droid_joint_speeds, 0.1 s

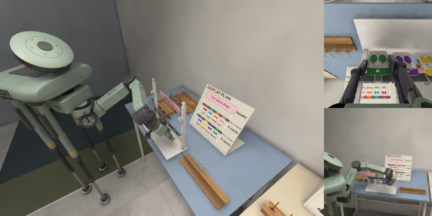R joints -51 115 84 107 97 98 75, 768 49 121, 35 42 -84, -77 64 0, 51. Torso joints 600. Base. Camera 975 -492 747, -32 73 -60, 93 36 -7

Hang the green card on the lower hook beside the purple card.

[-0.03, -0.01, 0.01, -0.04, 0.02, -0.03, 0.06, 0.62, 0.000, 0.000, 0.000, 0.00]
